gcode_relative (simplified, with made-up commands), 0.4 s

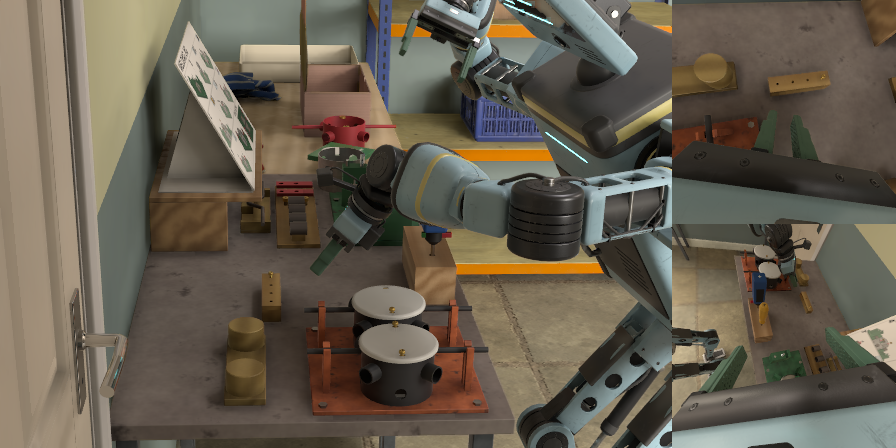R 324 -281 1171, 46 61 -64, 89 -24 40, 110. L 604 49 923, 49 -28 -82, -50 -86 -1, 21. Camera 950 1637 1630, -21 -91 -37, -98 22 2

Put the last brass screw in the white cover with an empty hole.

T1 G91 G1 X0.0 Y-0.1 Z0.0
T2 G91 G1 X27.7 Y-71.0 Z-21.8 A-0.2 B-0.4 C-4.7 S20.7
